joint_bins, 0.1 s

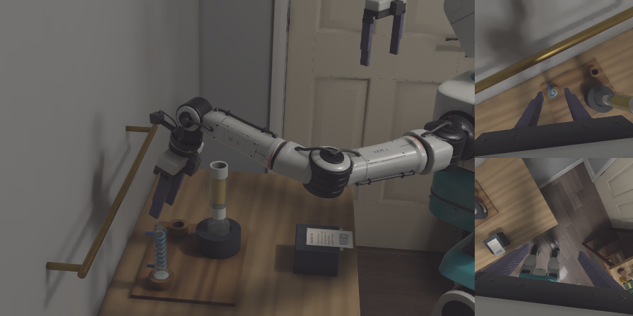R joints 141 15 -112 74 -42 98 -127, 434 -74 424, 0 0 -100, 0 -100 0, 128. L joints 98 78 -84 63 84 -84 4, 487 669 227, 31 11 -94, 34 -94 0, 54. Torso joints 367. Camera -648 1602 1100, 62 -64 -46, -71 -70 2

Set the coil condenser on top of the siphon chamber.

128 128 128 128 128 128 128 255 127 129 128 127 129 130 127 108 128
